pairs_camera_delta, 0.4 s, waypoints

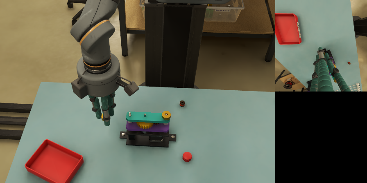R -88 67 933, 2 65 76, -25 -73 64, 23. Base. Camera 857, -2 -65 -76

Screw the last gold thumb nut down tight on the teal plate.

position x=+52 y=-34 z=-35 rotation rx=+0.3 ry=-11.6 rz=-13.9 grip=-10
